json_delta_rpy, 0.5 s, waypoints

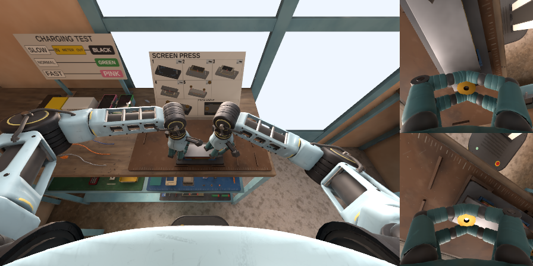R 406 -79 41, 0 0 -100, -51 86 0, 0, tips 19 -4 108, 19 4 107, -19 5 107, -19 -4 107. L 406 78 39, 0 1 -100, -94 33 0, 0, tips 19 3 108, 19 -4 107, -19 -3 107, -19 4 108. Base. Head 0 56. Camera 126 -1 594, 56 0 -83, 0 -100 0

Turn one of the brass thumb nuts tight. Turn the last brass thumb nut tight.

{"right": {"position": {"x": -0.7, "y": 0.7, "z": 0.4}, "rotation": {"roll": -0.1, "pitch": 0.2, "yaw": -35.3}, "thumb": {"thumb_x": 0.0, "thumb_y": 2.0, "thumb_z": -1.7}, "index": {"index_x": 0.0, "index_y": -2.5, "index_z": -2.0}, "middle": {"middle_x": 0.0, "middle_y": -3.7, "middle_z": -2.8}, "ring": {"ring_x": 0.0, "ring_y": 3.2, "ring_z": -2.4}}, "left": {"position": {"x": -0.1, "y": 0.8, "z": 0.6}, "rotation": {"roll": -0.3, "pitch": 0.2, "yaw": -35.6}, "thumb": {"thumb_x": 0.0, "thumb_y": -0.9, "thumb_z": -1.0}, "index": {"index_x": 0.0, "index_y": 2.4, "index_z": -1.5}, "middle": {"middle_x": 0.0, "middle_y": 2.4, "middle_z": -2.0}, "ring": {"ring_x": 0.0, "ring_y": -3.6, "ring_z": -2.8}}, "base": {"forward": -0.1, "left": 0.0, "turn_left": 0.0}, "head": {"pan": 0.1, "tilt": 0.0}}
